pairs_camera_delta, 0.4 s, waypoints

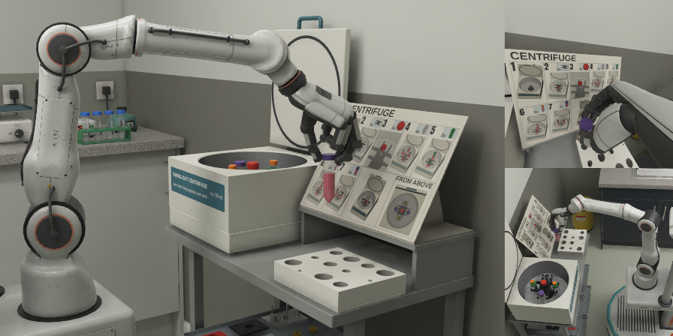R 178 -31 1534, 5 86 51, 99 2 -13, 27, tips 21 40 177, 34 88 179, 9 89 178, -14 61 79, -31 59 72. Base. Camera 531, 0 -98 -19

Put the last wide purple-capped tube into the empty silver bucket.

position x=-68 y=-79 z=+106 rotation rx=+0.4 ry=-0.6 rz=+0.5 grip=-15 thumb thumb_x=+1 thumb_y=+13 thumb_z=-3 index index_x=-1 index_y=-7 index_z=-2 middle middle_x=-1 middle_y=-4 middle_z=-2 ring ring_x=+0 ring_y=+0 ring_z=+0 little little_x=+1 little_y=+0 little_z=+1 | base forward=+0 left=+0 turn_left=+0.0
